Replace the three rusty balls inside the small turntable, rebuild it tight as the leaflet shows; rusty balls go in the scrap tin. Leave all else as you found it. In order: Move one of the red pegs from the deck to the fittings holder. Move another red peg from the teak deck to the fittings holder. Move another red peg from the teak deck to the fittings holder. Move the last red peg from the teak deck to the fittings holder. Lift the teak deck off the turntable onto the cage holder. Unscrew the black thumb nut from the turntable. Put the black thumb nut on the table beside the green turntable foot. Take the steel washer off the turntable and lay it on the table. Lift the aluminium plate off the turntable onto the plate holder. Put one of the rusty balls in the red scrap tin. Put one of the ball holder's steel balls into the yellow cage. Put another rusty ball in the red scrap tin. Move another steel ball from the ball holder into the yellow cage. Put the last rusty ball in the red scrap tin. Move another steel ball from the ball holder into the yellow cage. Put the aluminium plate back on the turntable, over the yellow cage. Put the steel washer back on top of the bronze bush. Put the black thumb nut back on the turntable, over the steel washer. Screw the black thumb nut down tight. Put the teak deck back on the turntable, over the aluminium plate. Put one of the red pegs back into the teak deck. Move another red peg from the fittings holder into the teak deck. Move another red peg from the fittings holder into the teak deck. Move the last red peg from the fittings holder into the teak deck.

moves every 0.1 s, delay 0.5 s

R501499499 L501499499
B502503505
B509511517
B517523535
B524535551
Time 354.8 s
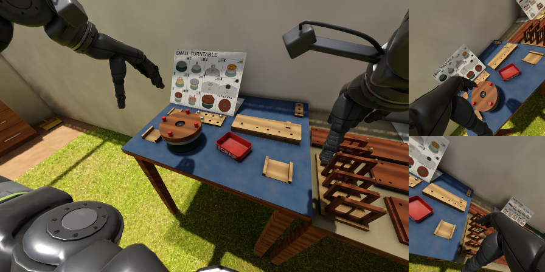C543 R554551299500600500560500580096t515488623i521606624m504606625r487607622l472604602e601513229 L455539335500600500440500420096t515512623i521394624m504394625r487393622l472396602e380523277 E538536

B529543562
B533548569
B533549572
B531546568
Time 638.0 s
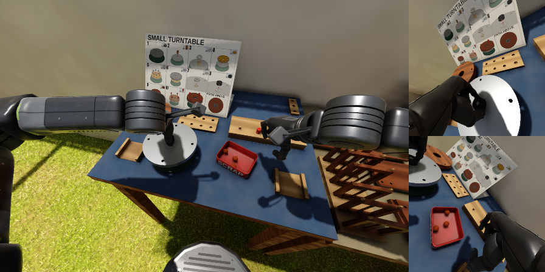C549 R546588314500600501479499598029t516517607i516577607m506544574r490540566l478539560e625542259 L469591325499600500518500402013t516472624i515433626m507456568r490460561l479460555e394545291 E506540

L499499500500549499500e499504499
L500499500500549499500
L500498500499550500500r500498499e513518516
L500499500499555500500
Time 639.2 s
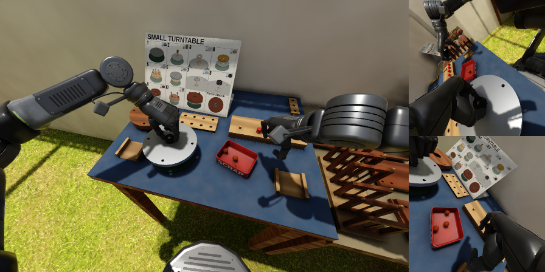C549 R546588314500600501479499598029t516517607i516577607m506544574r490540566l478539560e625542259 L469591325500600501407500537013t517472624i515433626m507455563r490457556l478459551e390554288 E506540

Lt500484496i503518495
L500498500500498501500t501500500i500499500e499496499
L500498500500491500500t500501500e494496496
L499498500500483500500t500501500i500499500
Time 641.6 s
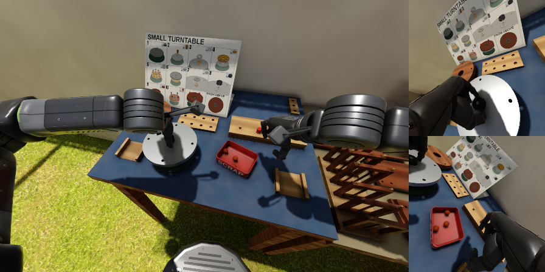C549 R546588314500600500479499598029t516517607i516577607m506544574r490540566l478539560e625542259 L469591325501600500533499406024t515480624i515425626m506457574r490460566l479461560e396547292 E506540

Lt500498501i500505500
Lt500496501i500507500
Lt500496500i500507499
Lt500494500i500507500
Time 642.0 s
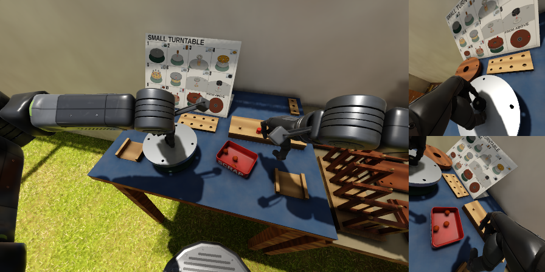C549 R546588314500600501479499598029t516517607i516577607m506544574r490540566l478539560e625542260 L469591325500600500540500408024t515480624i515425626m506457574r490460566l479461560e400544295 E506540

Lt500494500i500502500
hold
Lt500493498i501511497
Lt502481493i504525492m500500497r500500497l500500498
Lt503469487i506535485
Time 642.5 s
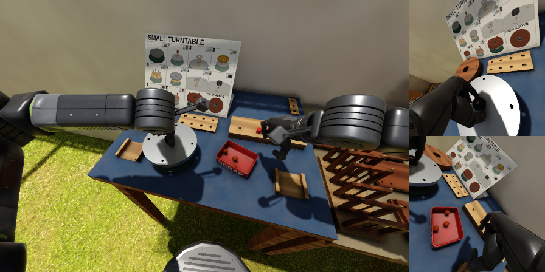C549 R546588314500600501479499598029t516517607i516577607m506544574r490540566l478539560e625542259 L469591325500600500540500408019t515477625i515430626m506457574r490460566l479461560e400544295 E506540

Lt504467486i507537484m500500497r500500497l501500497
L500498498500503500500i506535484m500500497r500500497
L500499499500515500500m500500497r500500497l501499497
L499499499499530499500m500500497r500500497
L499499499499546499500m500500497r500500497l500500498e460503470
L499499499500556499500m500500497r500500497l500500498
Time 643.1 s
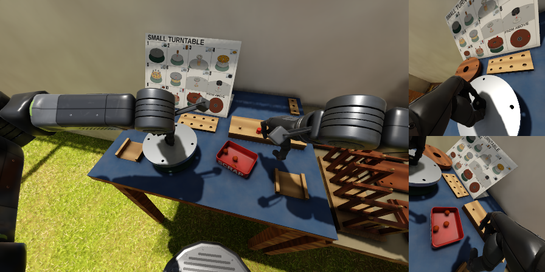C549 R546588314500600501479499598029t516517607i516577607m506544574r490540566l478539560e625542259 L469591325500600500540500408013t515473624i516433626m506457572r490460564l479461558e400544295 E506540

L499499499500559500500e460504463
L499499499500557499500m500500497r500499498l500499498e470502468
L499499499500554499500
L499498500500550499500
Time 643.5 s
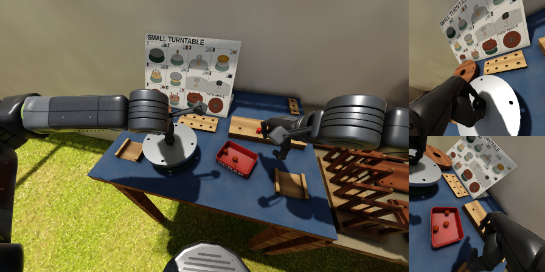C549 R546588314500600501479499598029t516517607i516577607m506544574r490540566l478539560e625542259 L469591325500600500524500403013t516472624i515433625m506457568r490460561l479460555e396545292 E506540

L499499500500549499500t501468487m500499499r499499499l500499499
L499499500500549499500
L500498500500550499500e511515513
L499499500500554500500t500468487i507536484m500499500r500498499
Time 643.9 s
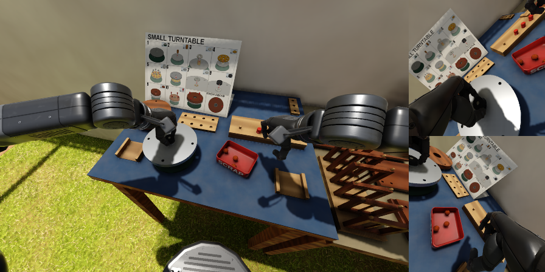C549 R546588314500600501479499598029t516517607i516577607m506544574r490540566l478539560e625542259 L469591325499600499453499412012t517472624i515433625m506457565r491460558l479460552e382546280 E506540

L499499500499559500500
L499498500499562500500
L500498500499562500500
L500498499500547500500
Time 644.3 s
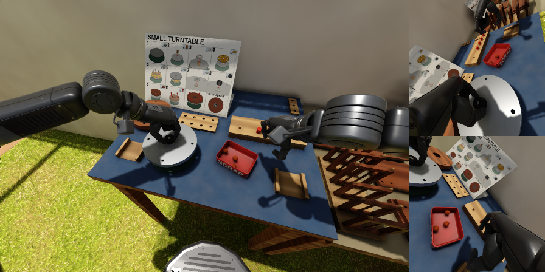C549 R546588314500600501479499598029t516517607i516577607m506544574r490540566l478539560e625542259 L469591325499600500409499458013t518472624i515433625m506456563r490459557l478459551e380548277 E506540

L499498499500525500500
L499498499
hold
hold
